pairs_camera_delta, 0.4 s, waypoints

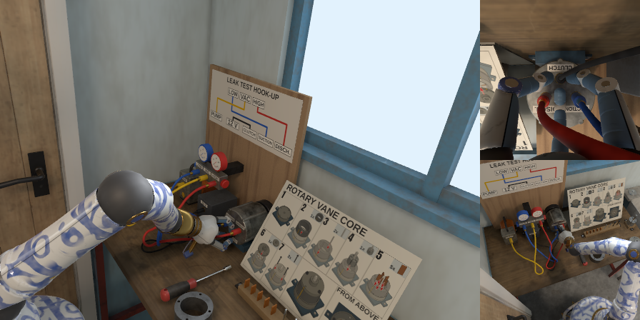R -41 242 1105, 61 32 73, -28 -77 57, 21, tips 0 -19 146, 16 9 146, -15 9 146. Base. Camera 1536, 10 -91 -41

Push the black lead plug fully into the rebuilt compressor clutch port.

position x=+3 y=-1 z=+3 rotation rx=+0.0 ry=+0.0 rz=-0.1 grip=+2 thumb thumb_x=+0 thumb_y=+0 thumb_z=+1 index index_x=+1 index_y=+1 index_z=+0 middle middle_x=-1 middle_y=+1 middle_z=+1
